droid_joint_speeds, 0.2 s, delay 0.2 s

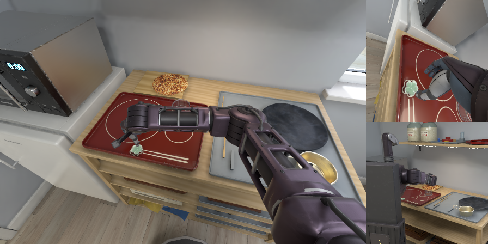R joints 70 14 -84 98 41 -71 55, 500 105 900, 0 0 -100, 86 52 0, 47, tips 13 9 105, 18 69 105, 3 69 105, -10 70 102, -23 72 92. Torso joints 662. Base. Head -10 48. Camera 128 -15 1380, 65 -11 -75, -17 -98 0

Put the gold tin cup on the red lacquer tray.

[0.00, 0.00, 0.00, 0.00, 0.00, 0.00, 0.00, 0.41, 0.000, 0.000, 0.000, 0.000, 0.000, 0.000, 0.000, 0.000, 0.000, 0.000, 0.000, 0.000, 0.000, 0.000, 0.000, 0.000, 0.000, 0.000, 0.00, 0.00, 0.00]
